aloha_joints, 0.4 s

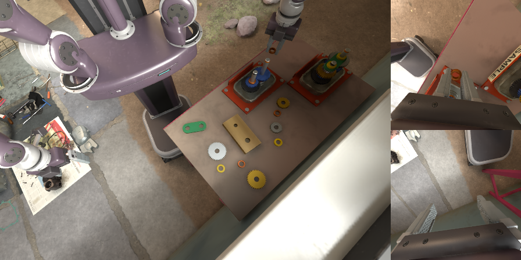R joints 38 11 39 114 0 16 -38, 284 -361 861, 0 0 -100, 0 100 0, 94. L joints 66 12 35 105 0 28 -117, 198 494 897, 0 1 -100, 78 62 1, 24. Torso joints 681. Base. Camera 567 42 1453, -34 7 -94, 42 91 -8
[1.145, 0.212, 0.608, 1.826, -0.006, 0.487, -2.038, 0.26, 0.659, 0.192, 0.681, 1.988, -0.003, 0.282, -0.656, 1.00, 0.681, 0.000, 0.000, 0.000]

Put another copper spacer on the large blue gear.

[0.947, 0.021, 0.521, 1.932, 0.013, 0.671, -1.887, 0.00, 0.659, 0.193, 0.680, 1.987, 0.000, 0.283, -0.659, 1.00, 0.681, 0.000, 0.000, 0.000]
